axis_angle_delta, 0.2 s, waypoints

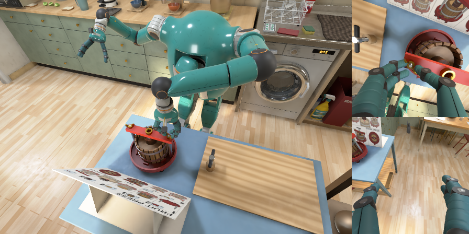R 286 -516 1064, 75 11 -65, 27 -95 16, 126, tips 0 -75 146, 12 74 147, -12 74 147. L 506 83 975, -1 1 -100, 39 -92 -1, 12, tips 0 17 144, 12 -14 146, -12 -9 144. Base. Camera 893 357 1581, -58 -35 -73, -47 88 -5

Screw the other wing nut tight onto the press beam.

right position: 0.0 0.0 0.0
left position: -0.1 0.1 0.0; rotation: 0.00 0.00 -1.00 14.4; gripper: 0.0; thumb: 0.0 -0.7 -0.2; index: 0.0 0.8 -0.3; middle: 0.0 0.1 0.0
base: 0.0 0.0 0.0
